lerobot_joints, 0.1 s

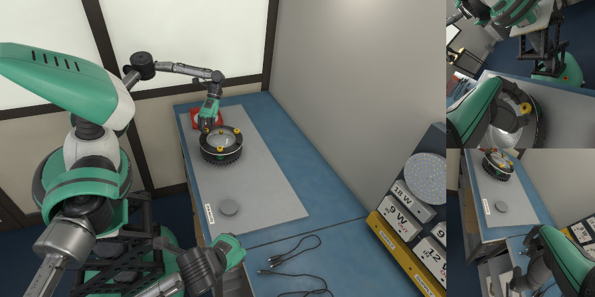R joints 100 116 -74 125 120 -68 -36, 362 -380 955, 1 0 -100, 71 70 1, 30, tips 16 16 107, 16 78 107, 6 43 74, -10 40 66, -21 39 60. L joints 125 57 -114 92 137 -91 -100, 461 238 911, 0 2 -100, 65 76 1, 26, tips 16 -27 124, 24 -67 126, 6 -69 125, -10 -43 56, -22 -42 51. Torso joints 167. Base. Camera 296 -664 1605, 19 72 -67, 96 -27 -1
{"right_j1.pos": 99.7, "right_j2.pos": 115.6, "right_j3.pos": -74.3, "right_j4.pos": 125.5, "right_j5.pos": 119.9, "right_j6.pos": -68.3, "right_j7.pos": -36.3, "right_grip.pos": 31, "right_thumb_x.pos": 15.5, "right_thumb_y.pos": 16.1, "right_thumb_z.pos": 107.1, "right_index_x.pos": 15.9, "right_index_y.pos": 78.1, "right_index_z.pos": 107.4, "right_middle_x.pos": 6.3, "right_middle_y.pos": 43.2, "right_middle_z.pos": 73.7, "right_ring_x.pos": -9.8, "right_ring_y.pos": 40.4, "right_ring_z.pos": 66.0, "right_little_x.pos": -21.5, "right_little_y.pos": 39.1, "right_little_z.pos": 59.6, "left_j1.pos": 125.0, "left_j2.pos": 57.1, "left_j3.pos": -114.1, "left_j4.pos": 92.0, "left_j5.pos": 137.3, "left_j6.pos": -91.0, "left_j7.pos": -99.8, "left_grip.pos": 27, "left_thumb_x.pos": 15.5, "left_thumb_y.pos": -27.0, "left_thumb_z.pos": 124.3, "left_index_x.pos": 24.2, "left_index_y.pos": -67.0, "left_index_z.pos": 125.7, "left_middle_x.pos": 5.7, "left_middle_y.pos": -68.5, "left_middle_z.pos": 125.4, "left_ring_x.pos": -10.4, "left_ring_y.pos": -42.7, "left_ring_z.pos": 55.8, "left_little_x.pos": -22.1, "left_little_y.pos": -41.9, "left_little_z.pos": 50.9, "t1.pos": 167.4, "forward.pos": 0.0, "left.pos": 0.0, "turn_left.pos": 0.0}

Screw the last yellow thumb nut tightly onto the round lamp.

{"right_j1.pos": 99.7, "right_j2.pos": 115.7, "right_j3.pos": -74.3, "right_j4.pos": 125.5, "right_j5.pos": 119.9, "right_j6.pos": -68.3, "right_j7.pos": -36.3, "right_grip.pos": 31, "right_thumb_x.pos": 15.6, "right_thumb_y.pos": 15.2, "right_thumb_z.pos": 108.0, "right_index_x.pos": 15.7, "right_index_y.pos": 78.6, "right_index_z.pos": 107.6, "right_middle_x.pos": 6.3, "right_middle_y.pos": 43.2, "right_middle_z.pos": 73.8, "right_ring_x.pos": -9.9, "right_ring_y.pos": 40.4, "right_ring_z.pos": 66.0, "right_little_x.pos": -21.3, "right_little_y.pos": 39.1, "right_little_z.pos": 59.7, "left_j1.pos": 127.6, "left_j2.pos": 68.4, "left_j3.pos": -114.5, "left_j4.pos": 102.2, "left_j5.pos": 133.6, "left_j6.pos": -75.1, "left_j7.pos": -74.3, "left_grip.pos": 32, "left_thumb_x.pos": 15.5, "left_thumb_y.pos": -24.7, "left_thumb_z.pos": 124.3, "left_index_x.pos": 23.8, "left_index_y.pos": -70.1, "left_index_z.pos": 125.7, "left_middle_x.pos": 5.7, "left_middle_y.pos": -70.8, "left_middle_z.pos": 125.4, "left_ring_x.pos": -10.4, "left_ring_y.pos": -40.7, "left_ring_z.pos": 61.8, "left_little_x.pos": -21.1, "left_little_y.pos": -39.9, "left_little_z.pos": 55.9, "t1.pos": 167.8, "forward.pos": -0.1, "left.pos": 0.1, "turn_left.pos": 0.0}
